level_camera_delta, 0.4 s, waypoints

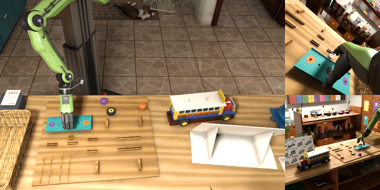R -321 1090 880, -3 100 -2, 12 -2 -99, 96, tips 15 -15 122, 21 108 123, 4 108 124, -12 109 120. Base. Camera 1172, 3 72 70, 100 -4 0

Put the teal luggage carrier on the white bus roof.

R492502503499503501499t500500500i500500500m500500500r500501500 B500500500
